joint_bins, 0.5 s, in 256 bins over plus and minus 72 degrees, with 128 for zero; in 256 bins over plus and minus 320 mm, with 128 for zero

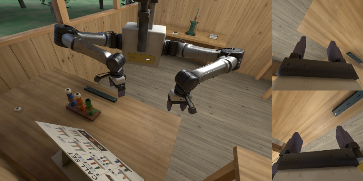R joints 112 28 -106 110 -73 80 -56, 461 -81 199, 0 -1 -100, -73 -68 1, 94. L joints 112 47 -108 102 -76 85 -115, 523 246 200, 0 0 -100, 21 -98 0, 60. Torso joints 453. Base. Camera 988 93 692, -74 -9 -67, -18 98 6

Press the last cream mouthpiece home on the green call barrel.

128 128 128 128 128 128 128 255 128 128 128 128 128 128 128 162 128 128 128 154
